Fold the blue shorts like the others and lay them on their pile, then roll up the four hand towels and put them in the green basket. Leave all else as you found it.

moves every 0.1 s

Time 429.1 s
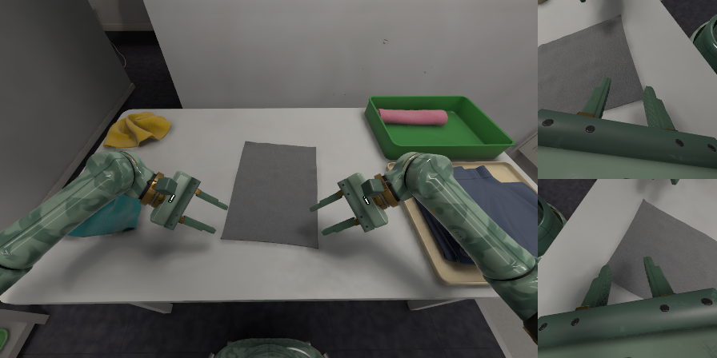C552 R531609302423563491459462583046e612593249 L476610302576564490458537417047e387585253 E500552

R500503500488512504500 L501503501489489495500e500506491
R500504500489511505500 L501504501488489495500
R500505501489511505500 L501504500488489495500
R499504501489511504500 L500504500489489496500
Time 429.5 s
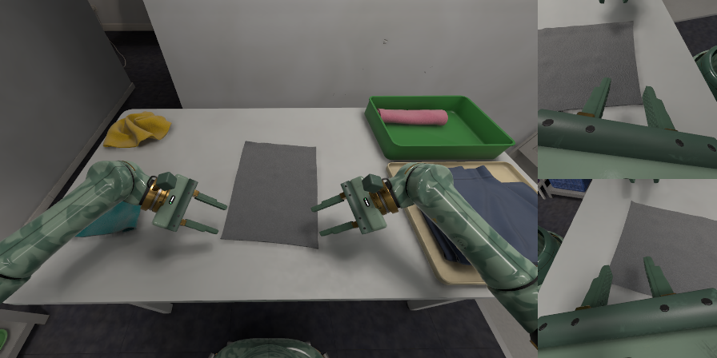C552 R531611302418557494476475594046e612594244 L476611302582556492475524406047e387586250 E500552

R499505500488511504500e497505489 L500505500489489496500
R499506500488511505500 L500506501488489495500
R499507501488511505500 L501507501488489495500
R500507501489511504500 L501508501489489496500
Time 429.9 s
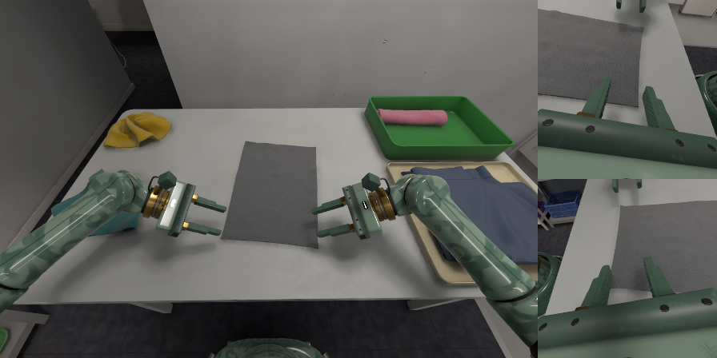C552 R531614303413550498493492599046e611597240 L476615303587550496492508401047e387588246 E500552

R500506500491509503500 L501506501491491497500
R500504500494506502500 L500504500494494497500
R500502500 L500502500497497498500
hold
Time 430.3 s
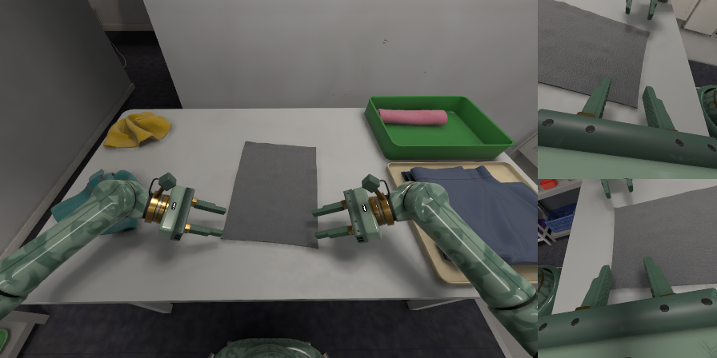C552 R531615303412548501501500600046e611597238 L476616303588547499499500400047e387589244 E500552

hold
R498503497500502501500 L503503499500502500497
R496507494500503501497 L506507499500503500500
R495509493500504501500 L508510499500504500500
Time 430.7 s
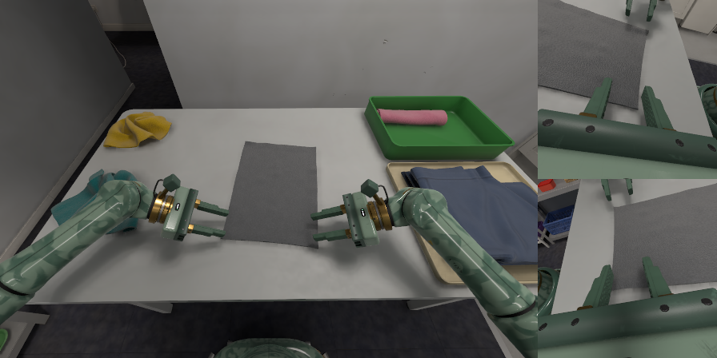C552 R530617302412547504504499600043e611598235 L478618303588547497496500400044e388590245 E500552

R496509493500504501500 L508510500501504500500
R496510493500504501500 L507509500501504499500
R496509493500503501500e493508486 L507509500500503499500
R497505496500502501500e494506491 L504506500500502500497
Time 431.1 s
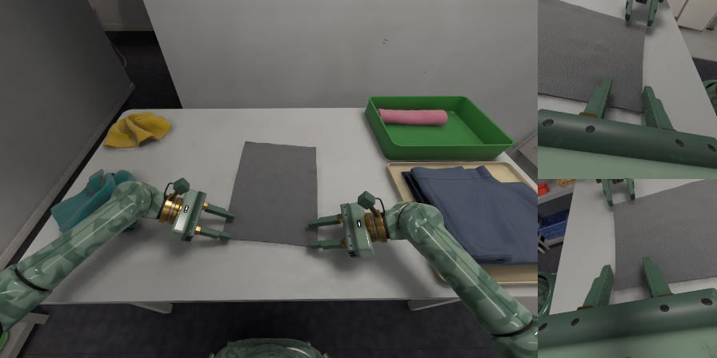C552 R528621299411545508509500600043e608601229 L481622303589545492491500400043e392592247 E500552

hold
hold
R500500499
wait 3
R500501502 L500500499
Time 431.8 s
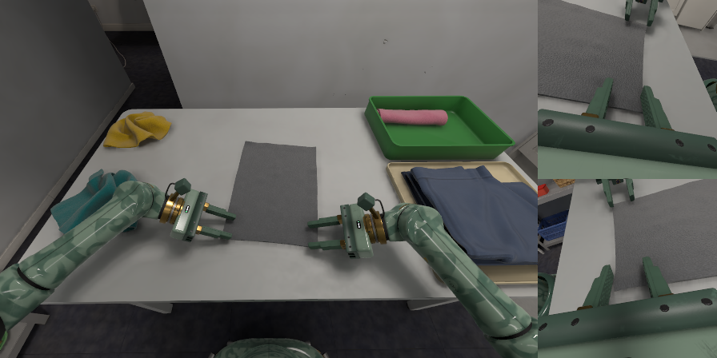C552 R528621299411545509510500600043e608601228 L481623303588546492491500400041e393593247 E500552

R500502504 L500501500
R500501503 L500501500
hold
hold
hold
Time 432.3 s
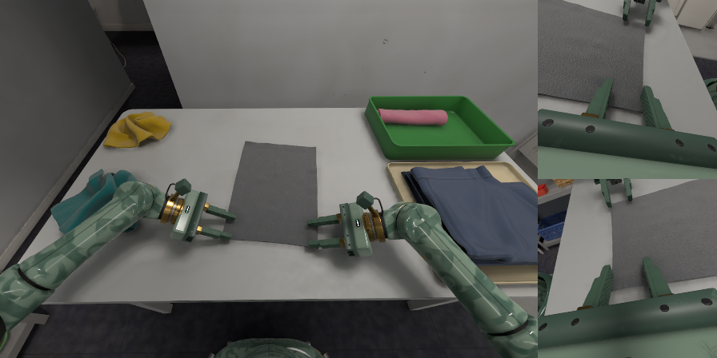C552 R528622300411545509509500600043e607601229 L481623303588546492491500400041e393593247 E500552

R500500500 L500501500
R500501500 L500502500
R500502500 L500502499
R500502500500500500491 L500501499500500500494
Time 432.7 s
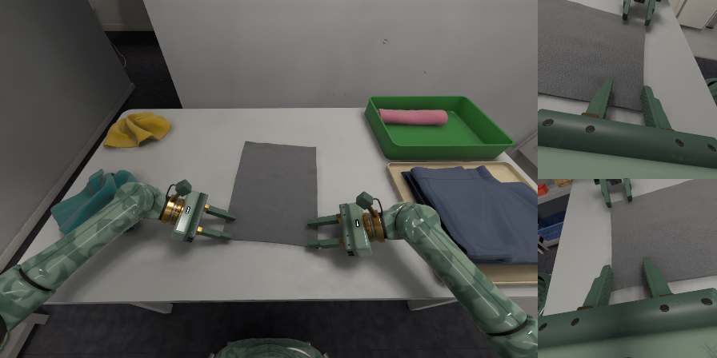C552 R528622300411545509510500600043e607602229 L481624303589546492491500400040e393593247 E500552

L500501500
R500501499 L500501500
R500502499 L500501499
R500502500 L500502499
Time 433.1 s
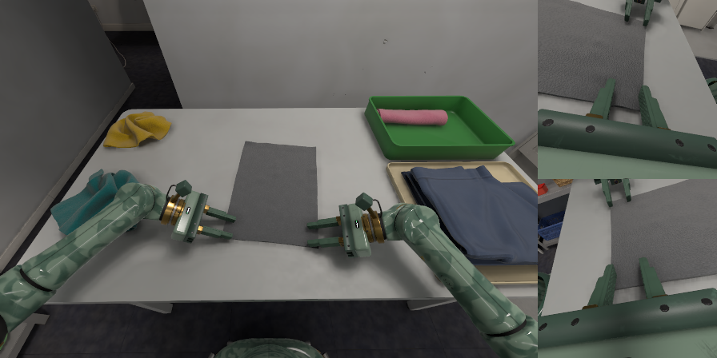C552 R528623300411545509510500600034e607602229 L481624303589546492491500400035e393593247 E500552

R500502500
R500502500
R500502500
L500502500
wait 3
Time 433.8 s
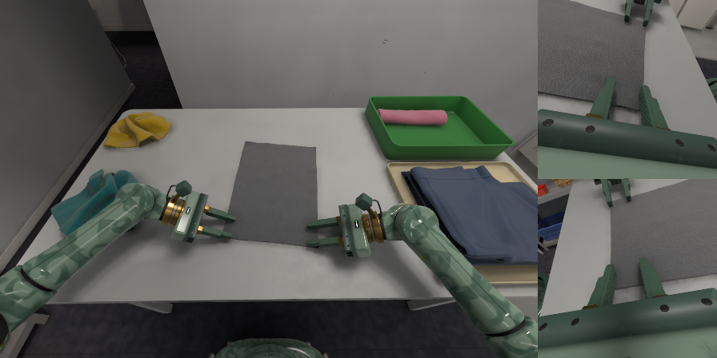C552 R528623300411544509509500600034e607602229 L481624304589545492491500400035e393594247 E500552

hold
hold
hold
hold
hold
hold
hold
hold
hold
hold
hold
hold
hold
hold
hold
R500503500
R500502500
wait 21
R500503500500500499493 L500502500500500501492
R500502500
hold
hold
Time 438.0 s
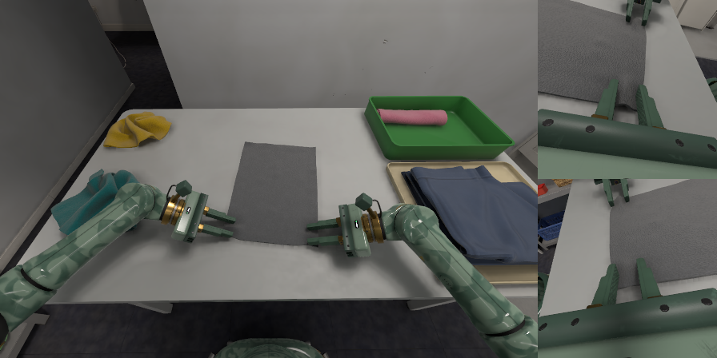C552 R528623300411545509510499600027e607602229 L481624304589546492491500400027e393593247 E500552

R500502499500500499492 L500502499500500500493
hold
R500502499499500500493 L500502500500500501492
hold
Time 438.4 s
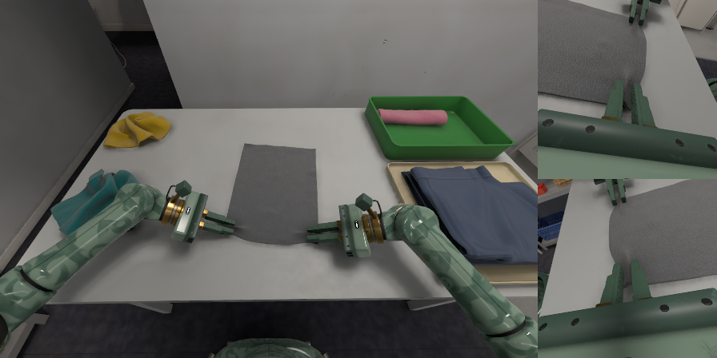C552 R528623300411544509510500600012e607602229 L481624304589545492491501400013e393594247 E500552

R500502500500500499494 L500502500500500501494
R500503500500500499494 L500502499500500500494
hold
R500502499
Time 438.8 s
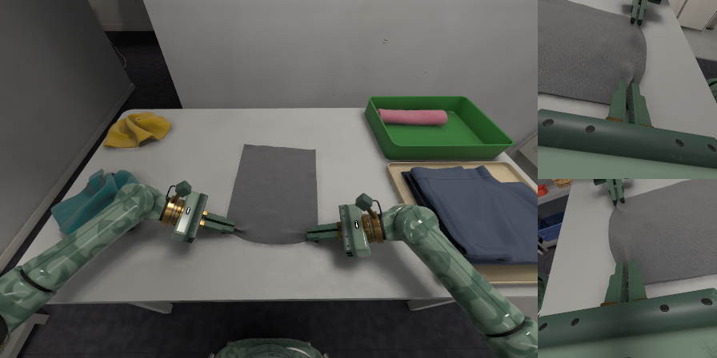C552 R528623300411544509510500600005e607602229 L481624304589545492491501400006e393594247 E500552

hold
L500502500500500501490
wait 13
R500503500
hold
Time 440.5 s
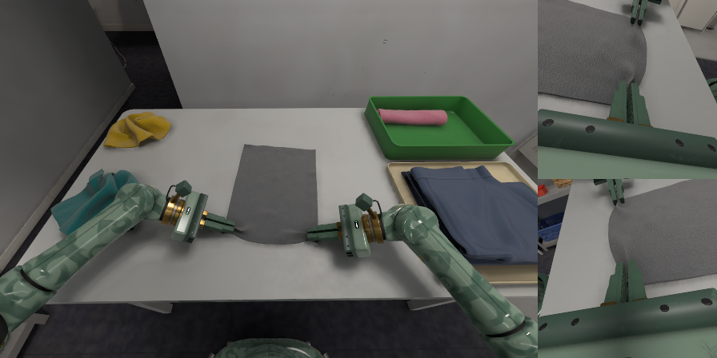C552 R528623300411544509510500600005e607602229 L481624304589545492491501400005e393594247 E500552

R500502499
hold
hold
hold
hold
hold
hold
hold
hold
hold
R500503500
hold
R500502499
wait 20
R500493502501499499500 L499492502
R501483505502498499500 L499483505502500500500
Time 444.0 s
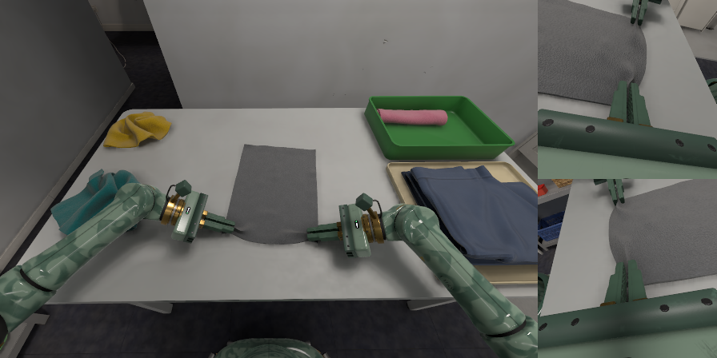C552 R528622300411545509510499600005e607602229 L481623304589545492491500400005e393593247 E500552

R501474508504497500500 L499475509505500498500
R501471509507497501500 L500471511507501497500
R500474510511497503500e499499508 L499473511510501495500
R500479511514497504500e494504503 L499479510513501494500
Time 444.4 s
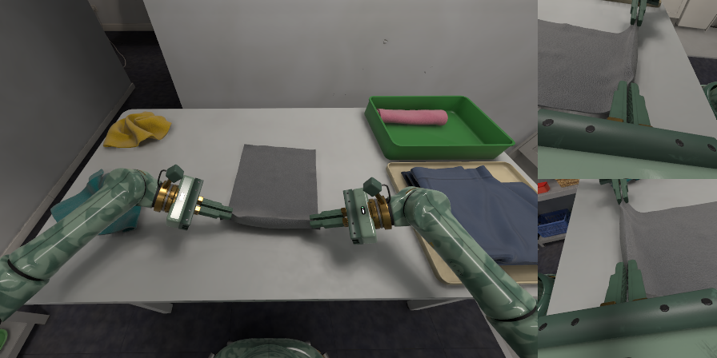C552 R528611304410542510505489599005e609599234 L481612308590543496490511401004e391590249 E500552

R500482511516497505500e491506501 L500483508515501493500
R500484510516497505500e491506501 L500484508516501493500
R500486509516497505500e490506501 L500486508516501493500
R499488509516497505500e489507501 L500488507516501493500
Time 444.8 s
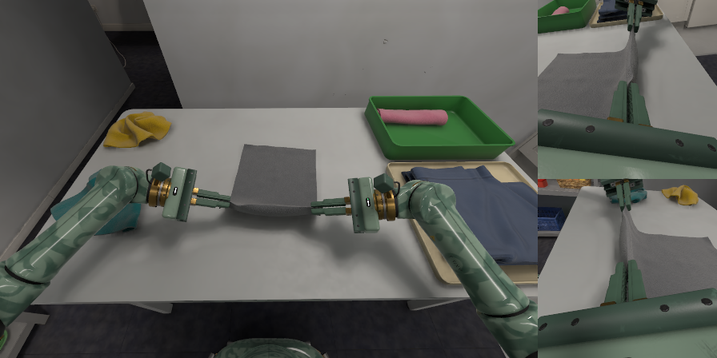C552 R528604309407533514502466594005e606602235 L481605312594533503491534406004e393593247 E500552

R500489509516497505500e488507501 L500489506516502493500
R500490508516497505500 L500489506515502493500
R500490508516497504500 L500491506515501495500
R499491507517497503500 L500491506516501496500
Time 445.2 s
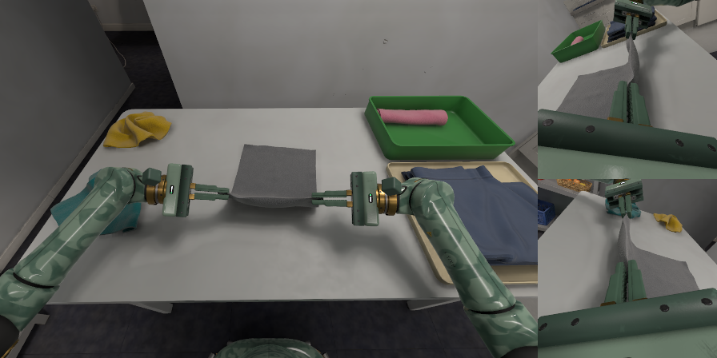C552 R528600312404523517501445583005e601605235 L480601314597523507493555417004e396597245 E500552

R499492507517498502500 L500492505517501497500
R500492507517498501500 L500492505517500498500e511509495
R500492507517499501500 L500492505517500499500
R500492506517499501500e487506502 L500492504518500499500
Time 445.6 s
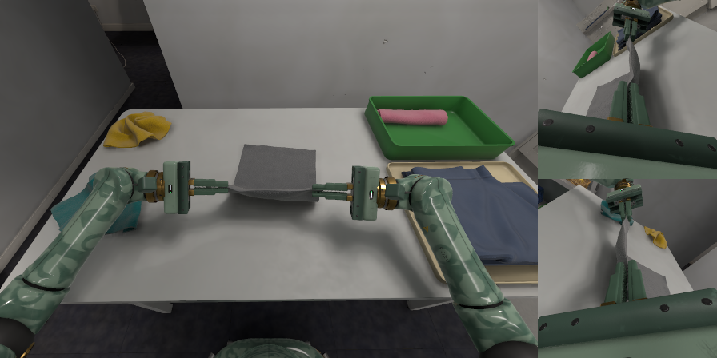C552 R528597316403517519500425566005e597607236 L480598317598517512495574433004e400600244 E500552

R499493506517499501500e487506502 L500493504517500498500
R499493506517499500500e488504504 L500493504517501498500
R500493505517498500500e489503504 L500493504517501499500
R500494505517498501500 L500494504517500499500
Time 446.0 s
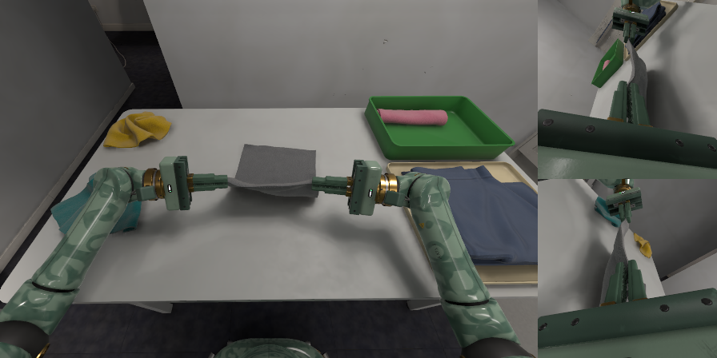C552 R528594318403511520499411545005e592609238 L480595319598512515496589454004e404603243 E500552

R500494505517499501500 L500494504517500499500
R500495504517499500500 L500495504517500499500
R500495503516499500500 L500495503517501499500
R499496503516498501500 L500496502517501499500
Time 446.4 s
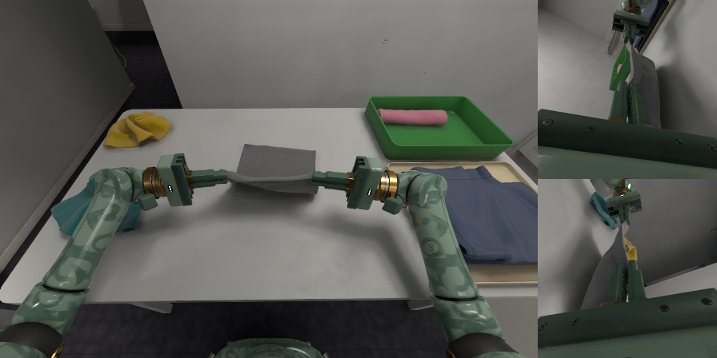C552 R528592320402505521499402522005e588610239 L480593321598506517498598478004e408605243 E500552

R499496503517498501500e487503504 L500496502517500499500
R500496502517499500500e487504504 L500497502517500499500
R500498502517499500500 L500498501517500499500
R500498502517500500500 L500498501518500499500e515506500
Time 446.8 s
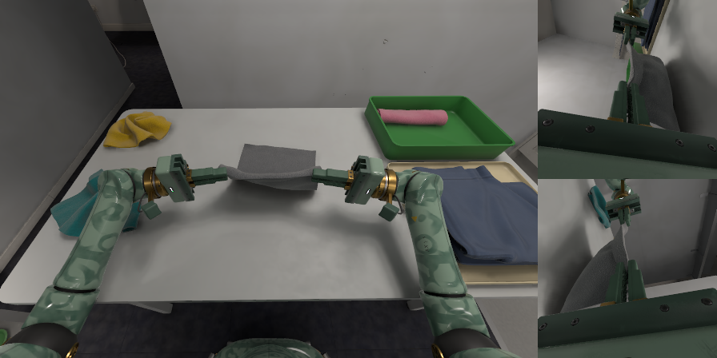C552 R528590321402500519499400497005e583611241 L480591321598500517499600503004e413607242 E500552

R500498501517500500500 L501498501518501500500
R500499500517500500500 L501498501517501500500
R500499502517500500500 L500498502517500500500
R499498502517500500500 L500498501517500500500
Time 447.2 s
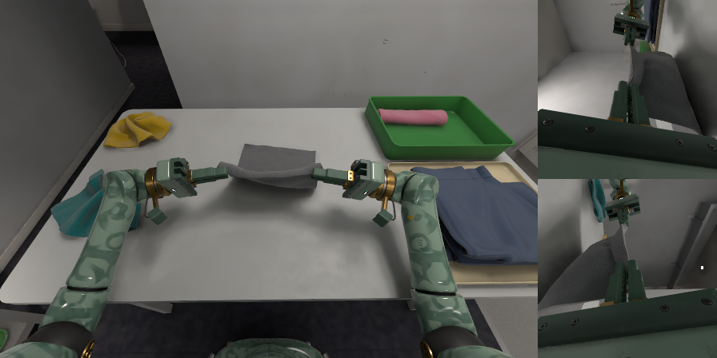C552 R528590322402495519499404471005e579612241 L480591322599495516500596529004e418609243 E500552

R499498501517500500500 L500498500517500500500
R500498500517500500500e488501503 L500499500517500500500
R501498500517500500500 L500499501517500500500
R500499500517500500500 L500499500517500500500
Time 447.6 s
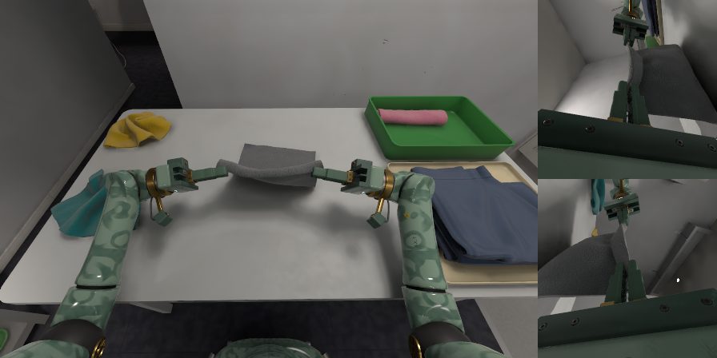C552 R528589322402491517499415448005e574612243 L480590323599491515500585552004e422610244 E500552

R500499500513500500500 L500499500514500500500e510502502
R499499499509500499500 L500499499509500500500
L501499499505500500500
R500500499502500500500
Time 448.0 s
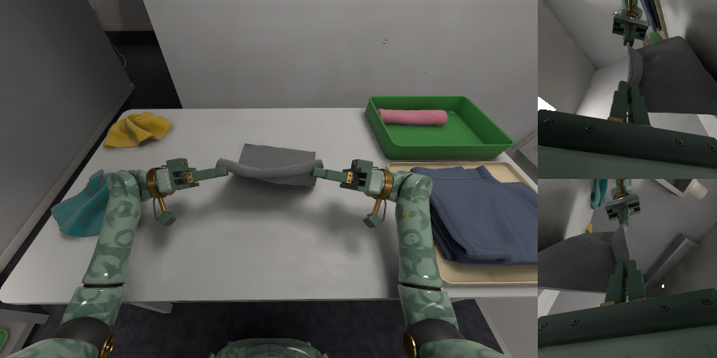C552 R528589322402489515499423436005e573612243 L480590323598489513500577564004e425611244 E500552

hold
hold
hold
R501498500503500500500 L499499500504501500500
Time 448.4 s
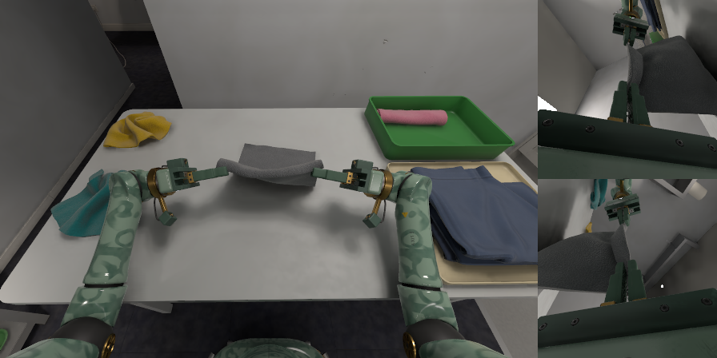C552 R528589322402489515499424436005e573612243 L480590323598489513500577564004e425611244 E500552

R502497499507499500500 L498499500508501500500
R502497499512499500500 L498498500512500500500
R502498500515499500500 L498498499515500500500
R501498500517500500500e493500506 L499498499517501500500
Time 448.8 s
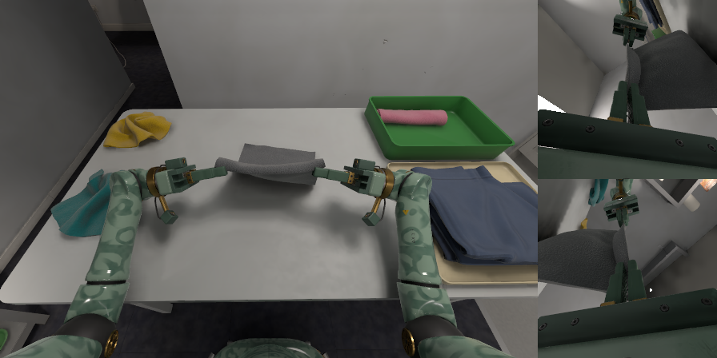C552 R529589322402486512500435424005e572612245 L480590323599487511501565576004e426611245 E500552

R500499500517500499500 L499499499518501500500
R500499499517500500500 L500500500517500501500
R500499499517500500500 L500499500517500500500
R500499500517500500500 L500499499517500500500
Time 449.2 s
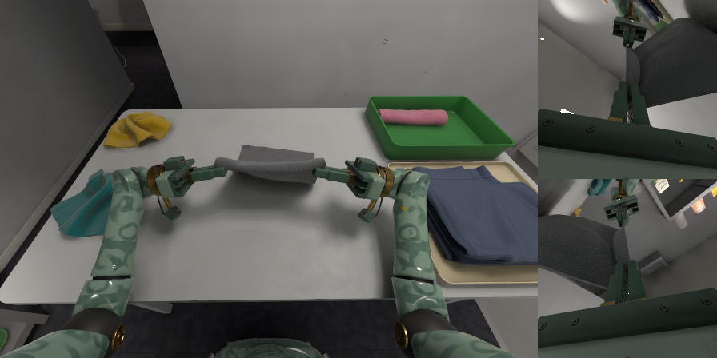C552 R529588322402484509499456410005e570612247 L480589323599484506501544590004e428610248 E500552

R500499500517500500500e493498507 L500500499517500500500e510500505
R500500499517500500500 L500500500517500500500
R500500499517500500500 L501500500517500500500
R500499499517500500500 L500500499518500500500
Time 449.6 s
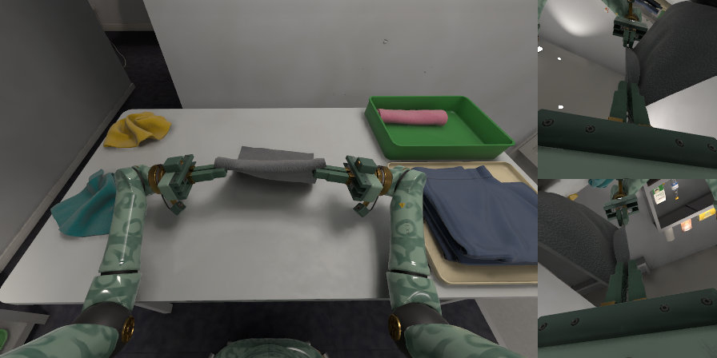C552 R529588322402483504499480402005e567611249 L480590323599483503501520598004e432610250 E500552

R500500499517500499500 L500500499518500500500
R500500499517500500500 L500500499517500500500
R500500499517500500500e494497507 L500500499517500500500
R500501499517500500500 L500501499517500501500
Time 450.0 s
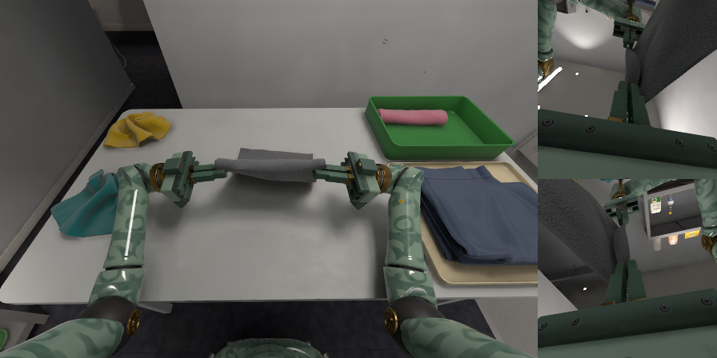C552 R529589322402483500499506400005e566610252 L480590322598483498501494600004e434610252 E500552

R500501500517500500500 L500501499517500501500
R500501499517500500500 L500501499517501500500
R500501499517500500500 L500501499517501500500
R500501499517500499500 L500501499517500500500e507499506
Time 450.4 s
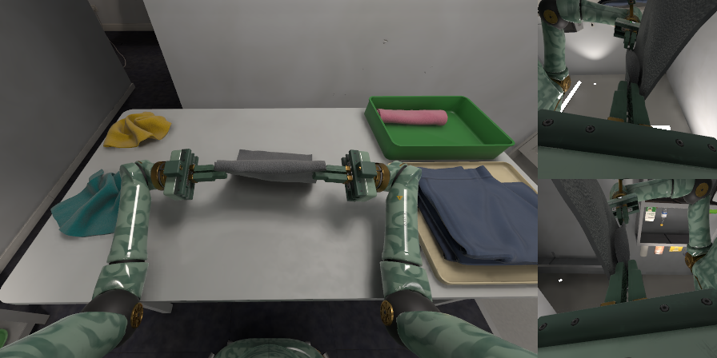C552 R529589322402483496499531405005e565609254 L480591322599484494501469595004e435609254 E500552

R500501499516500499500 L500501499517500500500
R500501499513499500500 L500501499514500500500
R500501499509499500500 L500501499509500500500
R500501499505500500500 L500500499505500500500
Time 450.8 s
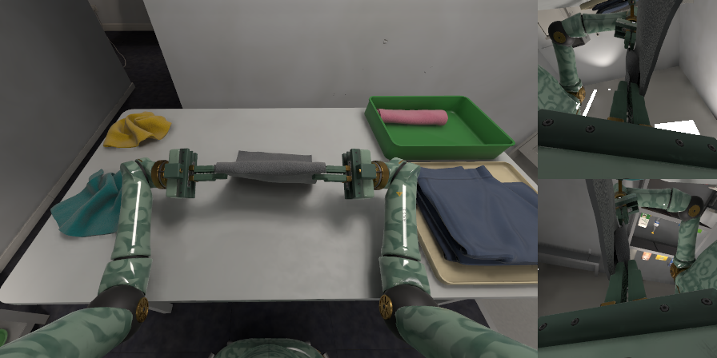C552 R529590322401485492500549413004e565608256 L480591322598485491501451587004e437608256 E500552

hold
hold
hold
hold
R500500499504500500500 L500500500504500500500
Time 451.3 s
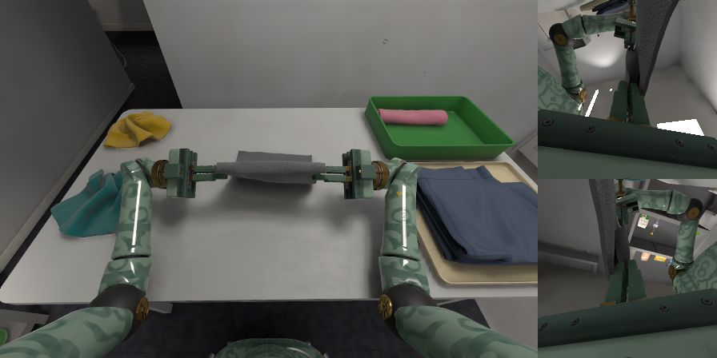C552 R529590322401485492499550414004e564608256 L480591322598486491501449586004e437608256 E500552

R500501499508500500500 L500501499508500500500
R500502499512500499500e504499502 L500502499512501500500
R501503499515500499500 L499503499516501501500
R501504498517499499500e509499502 L499504498518500501500
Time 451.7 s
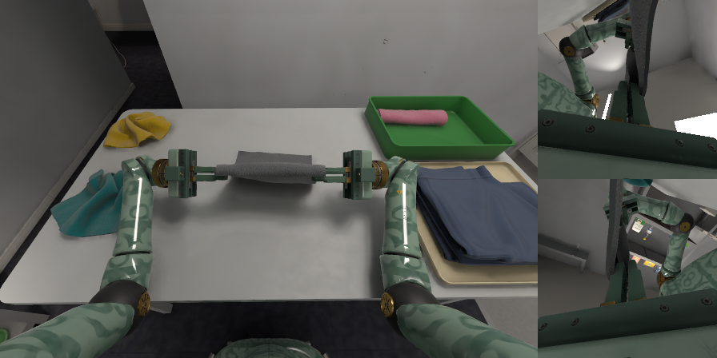C552 R529591321401488489500566425004e565608257 L479593322598488487502433575004e437607258 E500552

R500504498518499499500e511499501 L500505498517500501500
R501504498518500499500e509499501 L500505498517501501500
R501504498517500499500e504499501 L500504498518501501500e496498502
R500505498517500499500e504499501 L500504498518501501500
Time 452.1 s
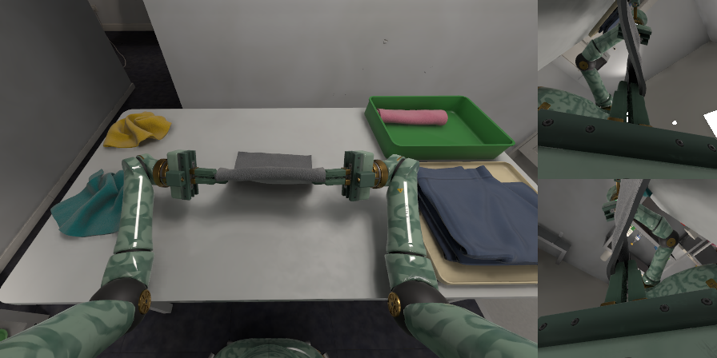C552 R529593321401493486502583445004e569608257 L480595321598493484503417555004e437607259 E500552

R500505498517500499500e505499500 L499505498517500501500e496499501
R501506497517499499500e506500499 L499505498517500501500e495500500
R501506497517499499500e506500499 L499506497518501501500e493500499
R500506497518499499500e504500499 L500506497518501501500e494500500
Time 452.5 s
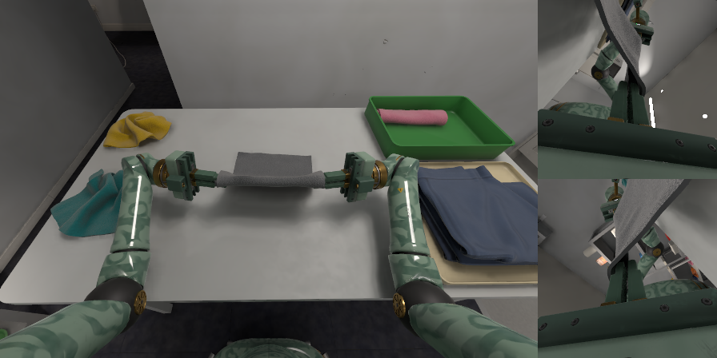C552 R529596320401498484504595468004e571607257 L479598320598498482504405532004e435607259 E500552

R500506496518499498500e504500499 L500506497517501502500e496500499
R501506495517499497500e506500498 L500506495517502503500e496500499
R501506495517498497500e507500497 L500507494517502503500e495501497
R500507494517498497500e506501496 L499507494517502503500e494501496
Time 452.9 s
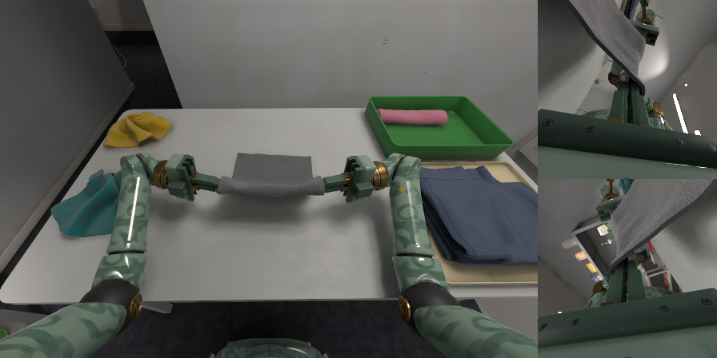C552 R529599318402507483508599494004e573607256 L479601318598507481508401507004e433607258 E500552

R500508494517498498500e502502495 L499508494517502502500e495502495
R500507494517498498500e501502494 L500508494518502502500e498503494
R500507494517499498500e502503493 L500508494518501502500e499503493
R500508493517499497500e501503492 L500507494517501503500e498503493
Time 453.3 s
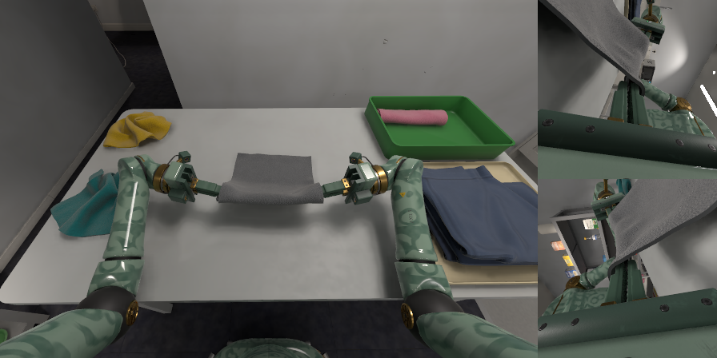C552 R529603316402514484511598519004e574608254 L479604316597515482511402481004e432608255 E500552

R500508493517498497500e500503493 L499508493517502503500
R500509493517497497500e502502493 L499509493517503503500
R500509493516497496500 L500509493517503504500e501503493
R501509493516497495500 L500510493517504505500e497502493
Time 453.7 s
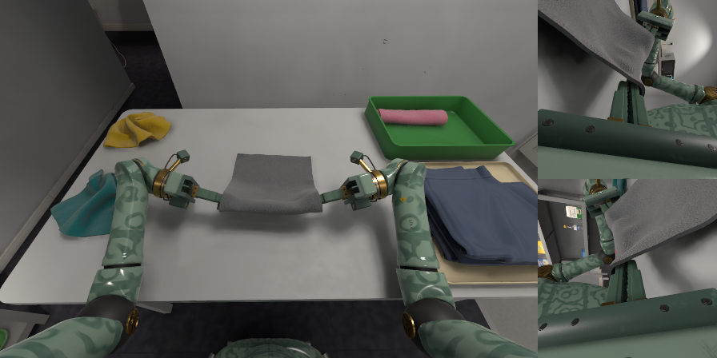C552 R529607313404524485515589543004e574610251 L479608313595524483515411457004e433609252 E500552

R500510492516496495500 L499510492516504505500
R500511492516496495500 L499510492516504505500
R501511492516496495500 L500511492517504505500
R501510492516496495500 L500511492517504505500
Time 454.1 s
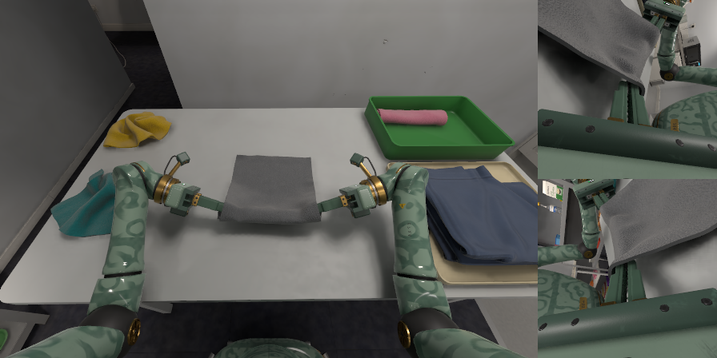C552 R529612310407535487519575564004e571611247 L479613310593535485518426435004e434611249 E500552

R500511492517496495500 L500511491516504505500
R500511491517496496500 L499511491516504505500
R500510490516495497500 L499511491516505504500
R501510490516495497500 L500510491516505503500
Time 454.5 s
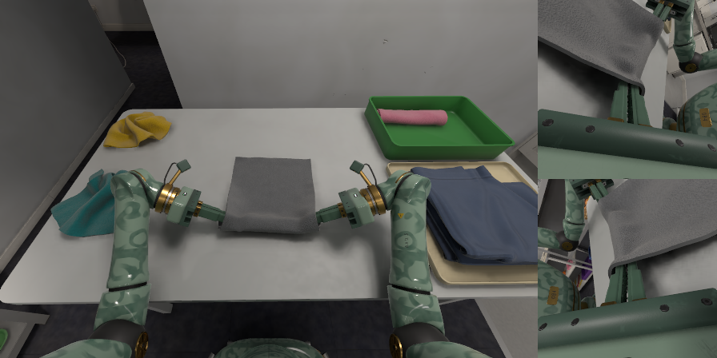C552 R529617306410543491518555581004e567613242 L479618306589543489517444419004e439613244 E500552

R501511491515495497500e485503489 L500511490516505503500
R501509492512496497500 L499509492513505502500
R500505494509497498500 L499506494509504501500
R500502497505498499500
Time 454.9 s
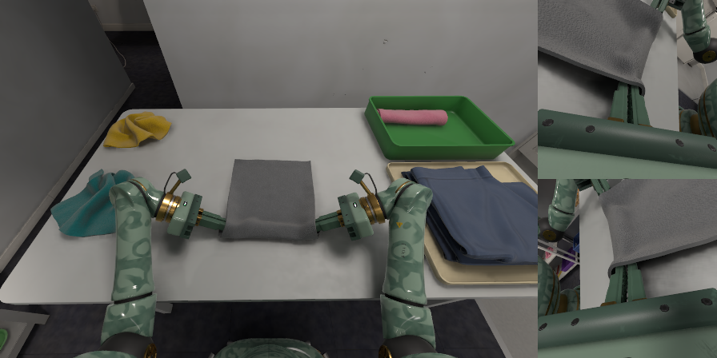C552 R529620303412547494515541590004e561614238 L479621303588547492513459410004e443614239 E500552

hold
hold
hold
hold
R501500503 L500500503501500501500e505499504
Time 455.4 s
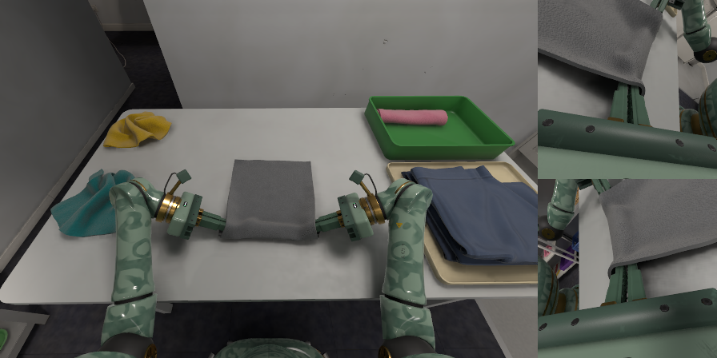C552 R529620303412547494515540590004e561614238 L479622304588547492513459410004e444614239 E500552

R500501507 L500500507
R500501509 L500501509
R500501509 L499501509
R500501509500499500500 L499501509501500500500
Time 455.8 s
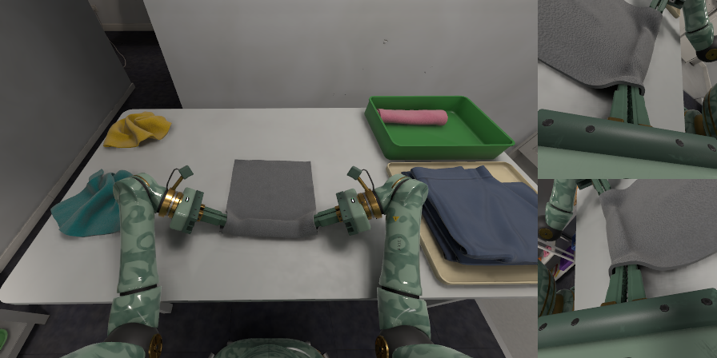C552 R528621307412547493515540590004e560613241 L480622307588547492513460409004e445613242 E500552

R500501508 L500500508
R501500505 L500500505
hold
L500499500
R500500500
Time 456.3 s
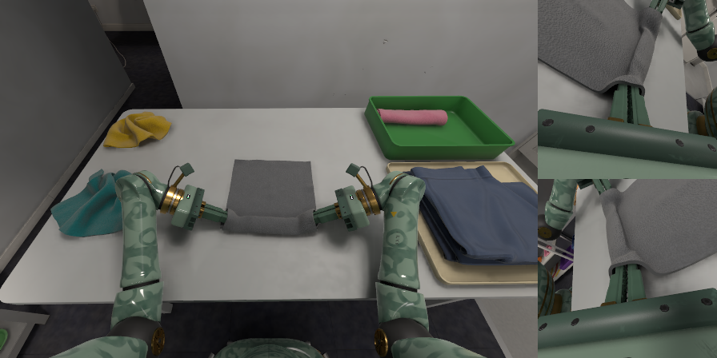C552 R529621309412547493514540590004e560613244 L480622309588547492513460409004e446612245 E500552

R500500500500500500509 L500499500500500500510
L499500500500500500509
hold
L500499499
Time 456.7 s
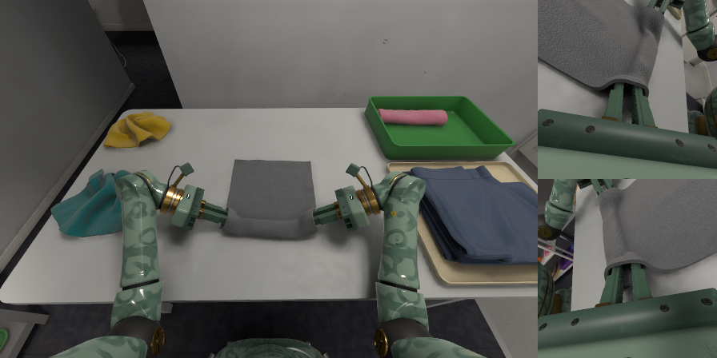C552 R529621309412547493514540590013e560613244 L479622309588547492513460409013e446612245 E500552

hold
hold
L500500500
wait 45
R503498500 L497498500
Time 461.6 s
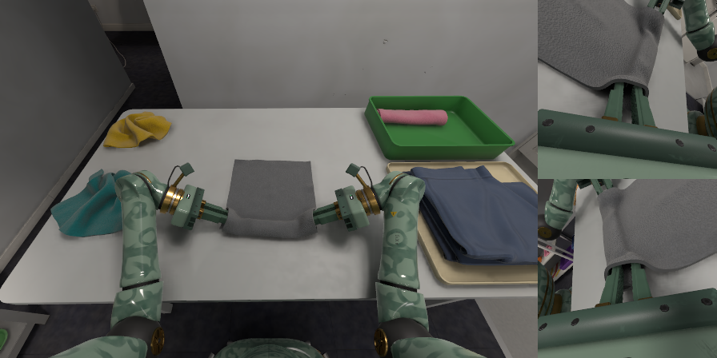C552 R529621309412547493514540590013e560613244 L480622309588547492513460409013e446612245 E500552

R507496500 L494496500
R510494501 L490494501
R513493501 L487492501
R514492501 L486491501
